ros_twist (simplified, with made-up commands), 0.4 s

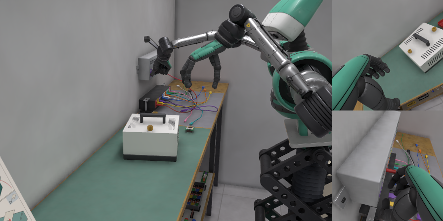R 698 -299 184, 46 -5 -89, -13 -99 -1, 12, tips 17 27 106, 17 66 108, 6 43 72, -10 40 64, -22 39 57. L 373 332 307, 0 0 -100, -100 0 0, 61, tips 15 -9 125, 21 -85 126, 4 -85 125, -12 -86 122, -27 -87 110. Base. Camera 247 1326 538, 22 -93 -30, -97 -23 1

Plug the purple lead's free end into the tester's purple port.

right_twist: {linear: {x: -0.052, y: -0.001, z: 0.000}, angular: {x: -0.02, y: 0.00, z: 0.20}}
right_gripper: {position: 0.005}
right_thumb: {thumb_x: 0.000, thumb_y: 0.005, thumb_z: 0.000}
right_index: {index_x: 0.003, index_y: -0.009, index_z: 0.000}
right_middle: {middle_x: 0.000, middle_y: 0.000, middle_z: 0.000}
right_ring: {ring_x: 0.000, ring_y: 0.000, ring_z: 0.000}
right_little: {little_x: 0.000, little_y: 0.000, little_z: 0.000}
left_twist: {linear: {x: 0.000, y: 0.000, z: 0.000}, angular: {x: 0.00, y: 0.00, z: 0.00}}
left_gripper: {position: 0.061}
left_thumb: {thumb_x: 0.000, thumb_y: 0.000, thumb_z: 0.000}
left_index: {index_x: 0.000, index_y: 0.000, index_z: 0.000}
left_middle: {middle_x: 0.000, middle_y: 0.000, middle_z: 0.000}
left_ring: {ring_x: 0.000, ring_y: 0.000, ring_z: 0.000}
left_little: {little_x: 0.000, little_y: 0.000, little_z: 0.000}
cmd_vel: {linear: {x: 0.000, y: 0.000}, angular: {z: 0.000}}
